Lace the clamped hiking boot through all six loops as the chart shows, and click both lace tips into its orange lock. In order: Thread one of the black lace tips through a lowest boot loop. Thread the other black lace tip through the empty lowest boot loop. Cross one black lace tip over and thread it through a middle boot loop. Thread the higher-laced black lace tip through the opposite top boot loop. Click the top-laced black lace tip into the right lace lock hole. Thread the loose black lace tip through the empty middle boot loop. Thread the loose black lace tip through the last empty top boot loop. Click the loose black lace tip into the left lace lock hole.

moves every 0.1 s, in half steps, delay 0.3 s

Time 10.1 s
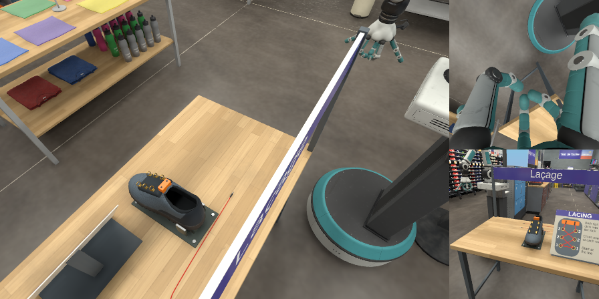C553 R650646483500600500436500423014t500484633i612463630m508512633r492512633l388463630e699514426

B522481519
B525479521
B527477524
B530475526
B532473528
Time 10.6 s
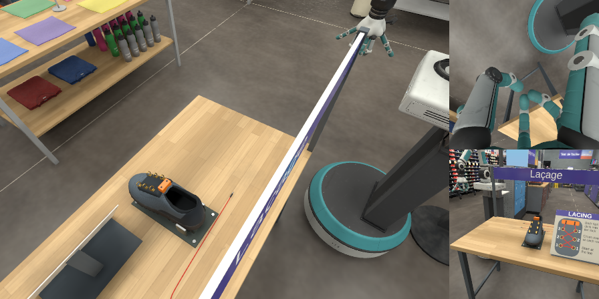C553 R644646491500600500440500420014t500484633i612463630m508512633r492512633l388463630e696514438

B534471530
B537469532
B539467534
B541466536
B544464538
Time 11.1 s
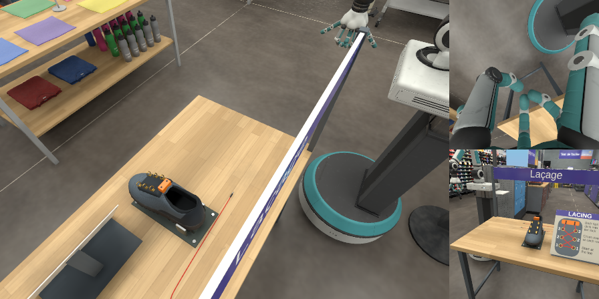C553 R631646506500600500450500414014t500484633i612463630m508512633r492512633l388463630e689514457

B546462539
B547461541
B549460542
B551459544
B552458545
